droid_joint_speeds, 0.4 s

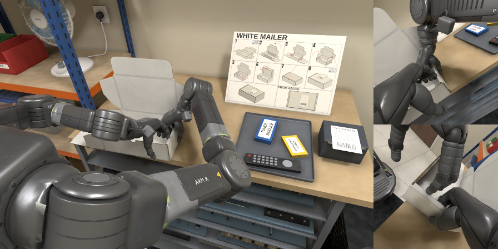R joints 55 23 -44 74 78 -89 -64, 507 -109 875, 3 -7 -100, -15 99 -7, 4, tips 16 35 125, 21 55 124, 5 54 125, -12 53 122, -27 52 109. L joints 69 8 -86 113 23 -95 94, 405 -102 935, 14 -16 -98, -98 7 -16, 73, tips 15 -3 124, 21 -92 125, 4 -90 125, -13 -91 121, -27 -91 109. Torso joints 308. Base. Camera -97 -415 1470, 72 31 -62, 34 -94 -7

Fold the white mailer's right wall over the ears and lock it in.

[0.00, 0.00, 0.00, 0.00, 0.00, 0.00, 0.00, 1.00, 0.000, 0.000, 0.000, 0.000, 0.000, 0.000, 0.000, 0.000, 0.000, 0.000, 0.000, 0.000, 0.000, 0.000, 0.000, -0.02, 0.00, -0.02, -0.02, -0.03, 0.02, 0.00, 0.25, 0.000, 0.000, 0.000, 0.000, 0.000, 0.000, 0.000, 0.000, 0.000, 0.000, 0.000, 0.000, 0.000, 0.000, 0.000, 0.000, 0.000, 0.000, 0.000]
